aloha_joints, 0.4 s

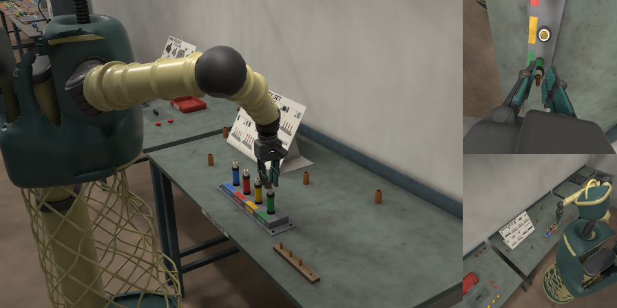R joints 115 50 41 124 88 57 148, 587 -246 157, 0 0 -100, 98 18 0, 21. Torso joints 823. Base. Camera 253 -1682 957, 13 89 -43, 98 -17 -5
[2.016, 0.873, 0.718, 2.168, 1.528, 1.003, 2.578, 0.19, 0.823, 0.000, 0.000, 0.000]

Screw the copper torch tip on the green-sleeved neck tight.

[2.024, 0.882, 0.706, 2.179, 1.524, 0.999, 2.059, 0.19, 0.823, 0.000, 0.000, 0.000]
